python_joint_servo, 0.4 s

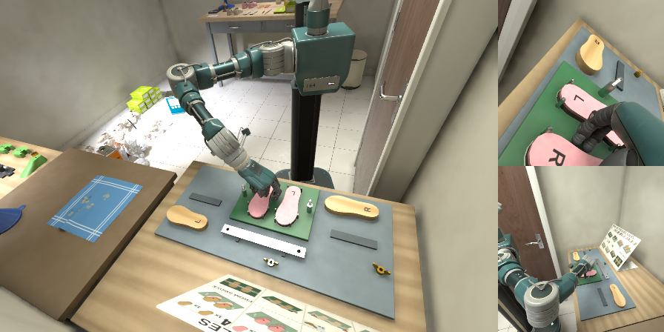R joints 96 71 -109 105 114 -46 -46, 490 -223 40, 2 1 -100, 40 91 2, 53, tips 14 8 124, 24 76 126, 6 77 126, -10 43 57, -22 42 51. Torso joints 604. Base. Camera 976 -195 647, -71 -10 -70, -2 99 -12
arm.servo_j([1.673, 1.243, -1.904, 1.839, 1.998, -0.798, -0.797])
arm.gripper.move(0.053)
arm.move_thumb(0.014, 0.008, 0.124)
arm.move_index(0.024, 0.076, 0.126)
arm.move_middle(0.006, 0.077, 0.126)
arm.move_ring(-0.010, 0.043, 0.057)
arm.move_little(-0.022, 0.042, 0.051)
torso.move(0.604)
base.move(0.000, 0.000, 0.000)

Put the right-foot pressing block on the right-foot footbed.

arm.servo_j([1.687, 1.247, -1.895, 1.847, 1.997, -0.815, -0.783])
arm.gripper.move(0.061)
arm.move_thumb(0.015, 0.009, 0.124)
arm.move_index(0.024, 0.084, 0.126)
arm.move_middle(0.006, 0.084, 0.126)
arm.move_ring(-0.010, 0.041, 0.064)
arm.move_little(-0.021, 0.040, 0.058)
